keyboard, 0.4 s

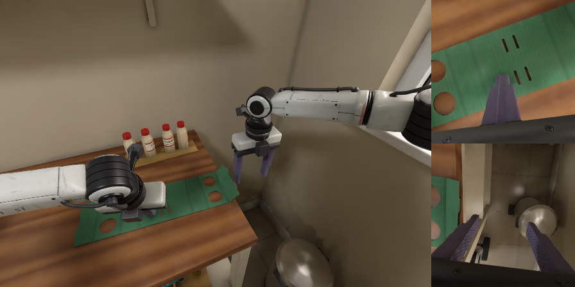R 113 472 431, 1 100 0, 95 -1 31, 83. L -176 473 302, -4 93 37, 99 0 11, 0. Base. Camera 1351, 0 62 78, 100 0 0

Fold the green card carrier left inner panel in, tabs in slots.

R> a2 s1 L> f1
